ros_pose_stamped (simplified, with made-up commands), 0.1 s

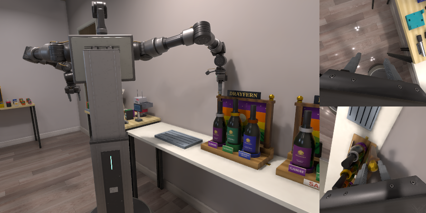R -33 -744 368, 0 0 -100, 91 -41 0, 31. L 513 296 309, 34 -3 -94, -9 -100 0, 66. Base. Camera -1237 -75 542, 96 -20 -19, -21 -98 -4
right_pose: {position: {x: -0.0332, y: -0.7439, z: 0.3681}, orientation: {x: 0.839, y: 0.544, z: 0.000, w: 0.002}}
right_gripper: {position: 0.0311}
left_pose: {position: {x: 0.5133, y: 0.2964, z: 0.3086}, orientation: {x: 0.984, y: -0.042, z: 0.173, w: 0.006}}
left_gripper: {position: 0.0660}
base: {forward: 0.0000, left: 0.0000, turn_left: 0.000}

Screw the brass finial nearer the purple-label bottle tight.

right_pose: {position: {x: -0.0320, y: -0.7435, z: 0.3682}, orientation: {x: 0.746, y: 0.667, z: 0.000, w: 0.002}}
right_gripper: {position: 0.0404}
left_pose: {position: {x: 0.5138, y: 0.2965, z: 0.3083}, orientation: {x: 0.984, y: -0.042, z: 0.173, w: 0.006}}
base: {forward: 0.0002, left: 0.0000, turn_left: 0.000}
